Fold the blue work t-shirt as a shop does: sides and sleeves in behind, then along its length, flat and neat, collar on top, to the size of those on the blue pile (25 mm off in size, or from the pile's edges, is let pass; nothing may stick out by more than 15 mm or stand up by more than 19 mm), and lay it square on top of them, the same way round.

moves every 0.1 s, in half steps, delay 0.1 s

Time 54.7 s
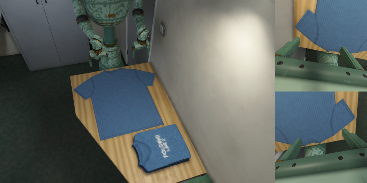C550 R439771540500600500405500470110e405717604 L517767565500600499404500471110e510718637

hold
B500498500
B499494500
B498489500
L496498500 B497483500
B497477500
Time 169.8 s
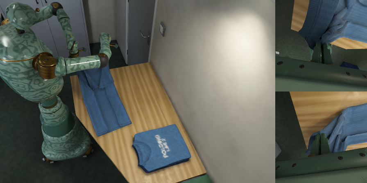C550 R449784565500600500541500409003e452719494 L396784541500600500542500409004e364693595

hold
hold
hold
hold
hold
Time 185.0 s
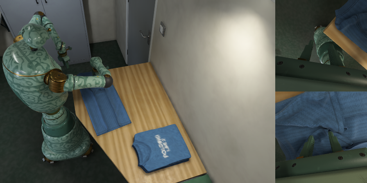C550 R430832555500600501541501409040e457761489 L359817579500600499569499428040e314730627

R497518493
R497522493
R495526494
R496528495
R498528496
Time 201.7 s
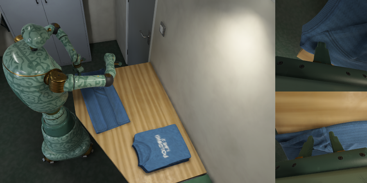C550 R456827561500600500549500413043e458758489 L384844577500600501570501428000e341749619

R469496477
R454494464
R444494456498500501495
R440498453
R440504453500500500497
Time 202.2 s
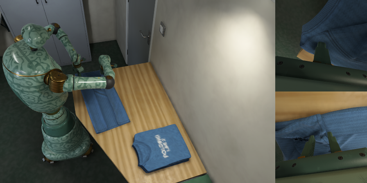C550 R446826553500600500549500413035e461758484 L384844577500600501570501428000e341749619

R443508454
R447512459498500501500
R455514466
R465514472
R478510482
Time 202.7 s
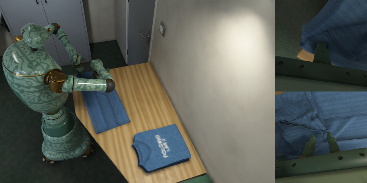C550 R432829542500600500549500413032e462759478 L384844577500600501570501428000e341749619

R489504492500500500497
hold
hold
hold
hold
R496502506500500500471
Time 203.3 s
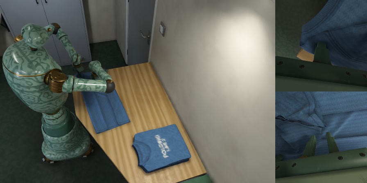C550 R430830540500600500549500413029e462760477 L384844577500600501570501428000e341749619

R493506514
R491510518
R491516518
R492522515
R493526514
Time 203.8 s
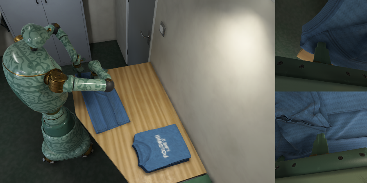C550 R428833544500600500549500413000e460762480 L384844577500600501570501428000e341749619

R494530512500500500500
R495534509
R496532506
R497528504
R498516501
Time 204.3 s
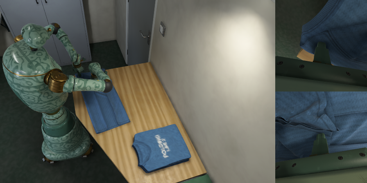C550 R427841547500600499549500413000e457767484 L384844577500600501570501428000e341749619

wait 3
R500500500
hold
hold
R499500498
R499502498
hold
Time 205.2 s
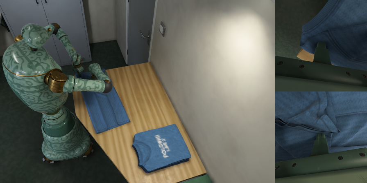C550 R427843547500600500549500413000e456768484 L384844577500600501570501428000e341749619

R497500495
R497500488
R498500486
R498500486
R498502486
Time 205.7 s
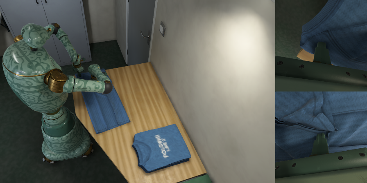C550 R427843544500600500549500413000e457768482 L384844577500600501570501428000e341749619

R498502486
R498500486
R498500486
R496500486
R497500488
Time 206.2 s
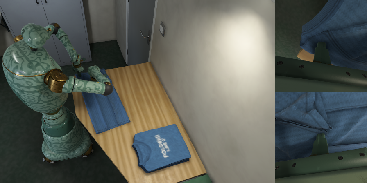C550 R426844541500600500549500413000e458769479 L384844577500600501570501428000e341749619

R498500492
hold
hold
hold
R501482502500500500510
R504462503500500500509
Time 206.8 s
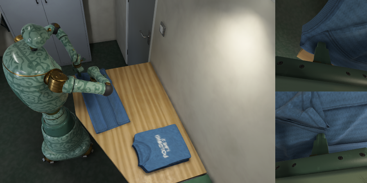C550 R426844539500600500549500413000e458769478 L384844577500600501570501428000e341749619

R509452505
R512452507500500500504
R517452512
R523456516498500501508
R529462519
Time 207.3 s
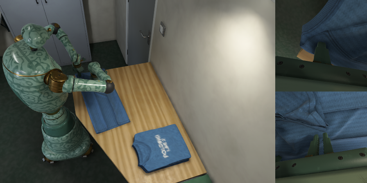C550 R428832541500600500549500413012e461761478 L384844577500600501570501428000e341749619

R533470524500500500506
R540480530
R547490533500500500505
R552500535
R554508539500500500504
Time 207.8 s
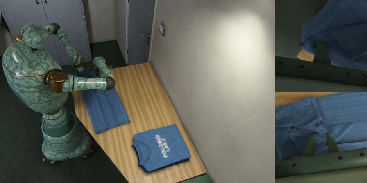C550 R439825548500600499549500413029e462757481 L384844577500600501570501428000e341749619

R554516539
R551522538502500499503
R548524535
R540522530
R524514518
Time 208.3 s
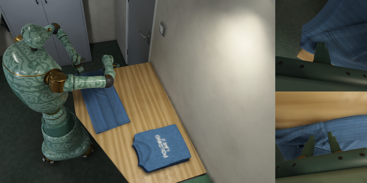C550 R453830558499600499549500413036e458759488 L384844577500600501570501428000e341749619

hold
hold
hold
hold
R501508497
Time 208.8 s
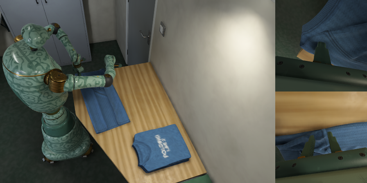C550 R456831561500600500549500413036e457760490 L384844577500600501570501428000e341749619

R501516497
R500522496
R500524496
R500526496
R498524496
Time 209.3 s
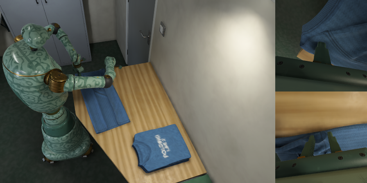C550 R456836560500600500549500413036e456763490 L384844577500600501570501428000e341749619

R500522496501502497500
R498518496
R499510498
R499502498500500500497
R500498500500500500496
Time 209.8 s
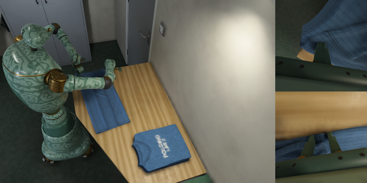C550 R457841559501600500548500412036e455766489 L384844577500600501570501428000e341749619

R500498500500500500496
hold
R499500498500500500494
hold
hold
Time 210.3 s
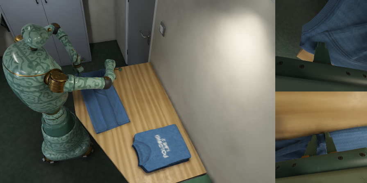C550 R457841559500600500548500412023e455766489 L384844577500600501570501428000e341749619

R498498501500500500494
hold
hold
R500500500500500500494
hold
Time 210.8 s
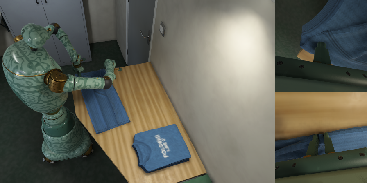C550 R456841559500600500548500412017e455766489 L384844577500600501570501428000e341749619

hold
R500498500500500500495
R499498498500500500495
hold
R500500500
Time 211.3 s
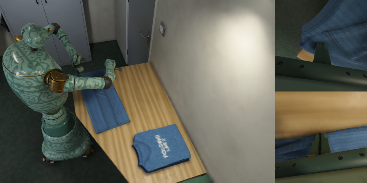C550 R456841559500600500548500412004e455766489 L384844577500600501570501428000e341749619

hold
hold
hold
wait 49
R498490501
R498482501500498500500
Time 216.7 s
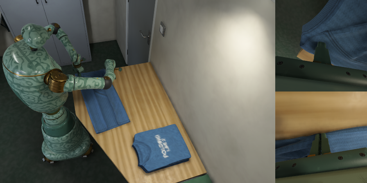C550 R457841559500600500548500412004e455766489 L384844577500600501570501428000e341749619

R496476502
R497474504
R495472504
R494470505
R492472506
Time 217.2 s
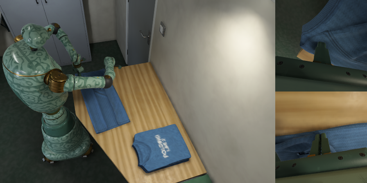C550 R456835560500600500549500413004e457763489 L384844577500600501570501428000e341749619

R492476506
R492480506
R494484505
R495492503
hold
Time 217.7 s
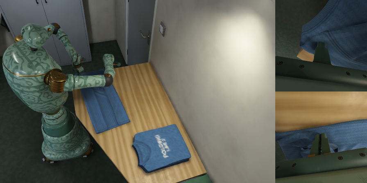C550 R454829562500600500549500413004e457760490 L384844577500600501570501428000e341749619

hold
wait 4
R497486504
R494474507
R493468508
R491464509
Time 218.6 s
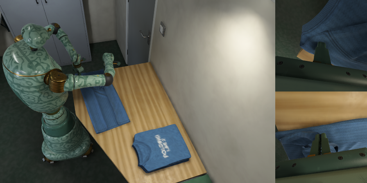C550 R453827562500600500548500413004e458758491 L384844577500600501570501428000e341749619

R490464511
R486464513
R483464510
R481466511498498501500
R480472509
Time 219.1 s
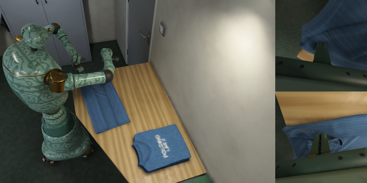C550 R450817565500600500549500413004e458753494 L384844577500600501570501428000e341749619

R480476509
R481480507
R485484505
R493490503
R496496502
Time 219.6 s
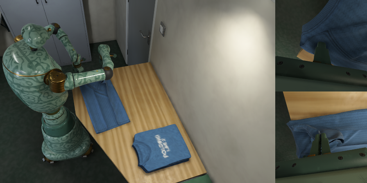C550 R445811568500600500549500413004e457749497 L384844577500600501570501428000e341749619

hold
hold
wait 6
L500496500500500500510
L499480498500500500508
L501460497500500500504
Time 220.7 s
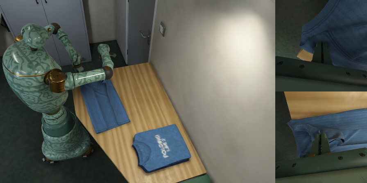C550 R445811568500600499549500413004e457749497 L384844577500600501570501428010e341749619

L506448495
L510446493498500501506
L509454491
L509466491
L506482495
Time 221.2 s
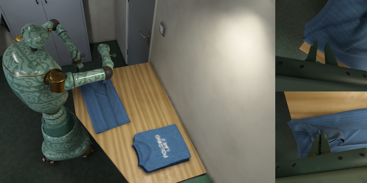C550 R445811568500600499549500413004e457749497 L386831575500600500570500428020e341741620

hold
L500498500499500498500
hold
L499500498
L501500497500500500503
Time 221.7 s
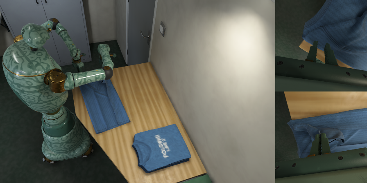C550 R445811568500600499549500413004e457749497 L387829575500600500570500428020e341739620

L509498491
L519496484500500500504
L527494478
L530494475
L529494477
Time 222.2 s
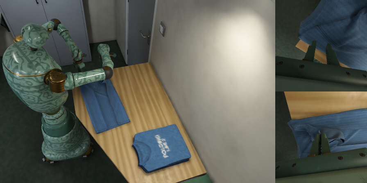C550 R445811568500600499549499413004e457749497 L390829572500600500570500428028e346739618

L522496481
L513498490
L503498496500500500503
hold
hold
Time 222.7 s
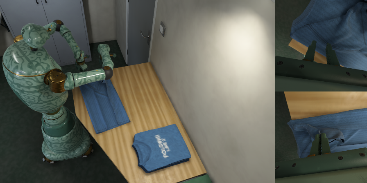C550 R445811568500600499549500413004e457749497 L395828568500600500570500428028e351739615

hold
hold
R501498493
R502494486
R504492480502502499500
R504492480
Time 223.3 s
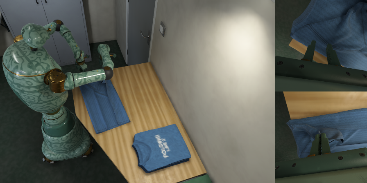C550 R445810566500600500549500413004e458749495 L395828568500600500570500428031e351739615

R505494482
R502494486
R500496491
hold
hold
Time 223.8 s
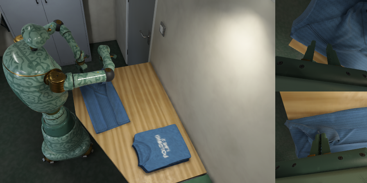C550 R446809562500600500548500413004e460748491 L395828568500600500570500428031e351739615

hold
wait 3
R487500495503500496500 L479496508
R472502491506500493500 L459490515500502500503
R462504489506500490500 L441486521
R459506488506500488500 L431484528500500500503
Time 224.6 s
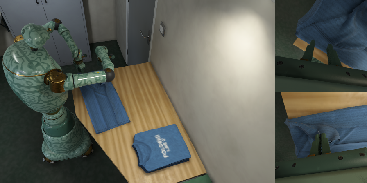C550 R442809561504600503549501413004e460748490 L390826570500600500569500428034e347738617

R457510489506500488500 L424484531
R455516488507500488500 L423484530501500502500
R455520488509500487500 L423484530
R456524487508500485500 L427484528501500502504
R458530491508500485500 L437486525
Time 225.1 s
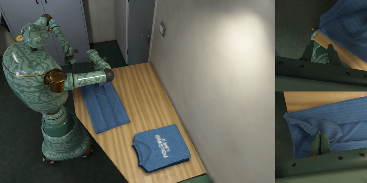C550 R431814558516598510549501413004e460749491 L370822579500600500569500428041e328734625

R461534492508500485500 L449488519
R466536494508500485500 L472494511
R471538494507500486500 L491498504
R475538494507500488500
R480536496507500488500
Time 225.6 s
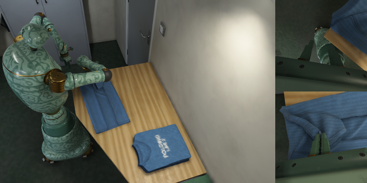C550 R422823557529594517548500413004e456754497 L361820582500600500569500428041e314732627

R483534497506500488500
R486528498505500491500
R493516499
R497506499
hold
